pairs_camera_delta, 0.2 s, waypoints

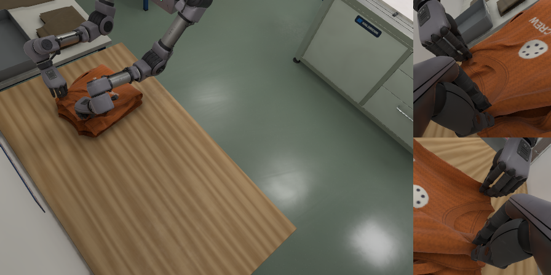R -659 -204 1482, -12 57 81, 68 64 -36, 0, tips 15 38 126, 21 52 126, 5 50 127, -11 47 122, -28 48 110. L -528 -108 1455, -22 49 84, 80 58 -13, 1, tips 15 -33 125, 21 -49 125, 5 -49 126, -11 -48 122, -28 -49 109. Base. Camera 1362, 16 -53 -84

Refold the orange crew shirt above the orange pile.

R: position x=+1 y=-5 z=-6 rotation rx=+0.1 ry=+0.1 rz=+0.0 thumb thumb_x=+4 thumb_y=+33 thumb_z=-15 index index_x=-1 index_y=-17 index_z=-7 middle middle_x=+0 middle_y=-11 middle_z=-6 ring ring_x=+0 ring_y=+0 ring_z=+0 little little_x=+0 little_y=+1 little_z=+0 | L: position x=+1 y=-5 z=-5 rotation rx=+0.1 ry=+0.1 rz=+0.0 grip=-1 thumb thumb_x=+4 thumb_y=-32 thumb_z=-14 index index_x=-2 index_y=+17 index_z=-7 middle middle_x=+0 middle_y=+9 middle_z=-5 ring ring_x=+0 ring_y=+0 ring_z=+0 little little_x=+0 little_y=+0 little_z=+0 | base forward=+0 left=+0 turn_left=+0.0
